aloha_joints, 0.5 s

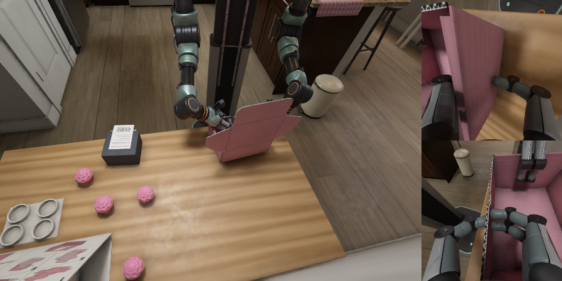R joints -1 -7 78 42 -98 -24, 327 -18 838, -30 73 -61, 92 38 1, 0, tips 0 -10 128, 12 5 129, -12 5 129. L joints -15 -3 98 23 -76 -78, 358 120 808, 14 -43 -89, -27 85 -45, 6, tips 0 10 124, 12 -13 133, -12 -14 132. Torso joints 851. Base. Camera 913 -143 1506, -59 6 -81, 1 100 6
[-0.263, -0.059, 1.718, 0.400, -1.329, -1.354, 0.05, 0.000, 0.010, 0.124, 0.012, -0.013, 0.133, -0.012, -0.014, 0.132, -0.013, -0.114, 1.356, 0.728, -1.705, -0.412, 0.00, 0.000, -0.010, 0.128, 0.012, 0.005, 0.129, -0.012, 0.005, 0.129, 0.851, 0.000, 0.000, 0.000]

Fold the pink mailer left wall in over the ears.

[-0.239, -0.077, 1.665, 0.357, -1.309, -1.359, 0.00, 0.000, -0.003, 0.115, 0.012, -0.002, 0.127, -0.012, -0.002, 0.127, -0.006, -0.113, 1.337, 0.721, -1.703, -0.418, 0.00, 0.000, 0.004, 0.118, 0.012, -0.006, 0.123, -0.012, -0.006, 0.123, 0.850, 0.000, 0.000, 0.000]
